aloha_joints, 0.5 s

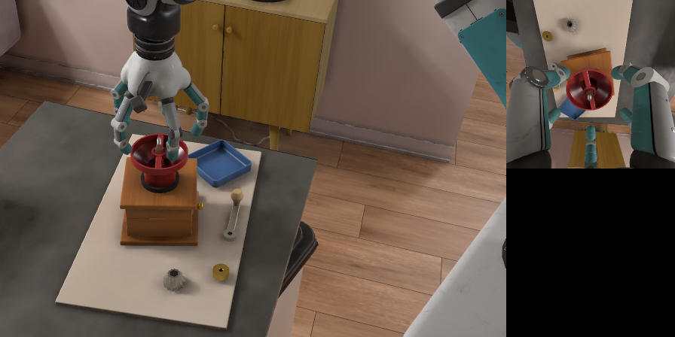R joints -5 41 81 0 58 29, 684 54 214, 0 0 -100, 91 -41 0, 109, tips 0 -62 147, 59 -19 147, 36 50 146, -36 50 147, -59 -19 147. Torso joints 863. Camera 68 660 868, 43 -63 -65, -78 -62 7
[-0.085, 0.717, 1.418, -0.002, 1.004, 0.503, 0.69, 0.000, -0.062, 0.147, 0.059, -0.019, 0.147, 0.036, 0.050, 0.146, -0.036, 0.050, 0.147, -0.059, -0.019, 0.147, 0.863]

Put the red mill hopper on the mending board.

[-0.082, 0.772, 1.436, -0.002, 0.931, 0.500, 0.69, 0.000, -0.062, 0.147, 0.060, -0.020, 0.147, 0.036, 0.051, 0.146, -0.037, 0.051, 0.147, -0.060, -0.019, 0.147, 0.863]
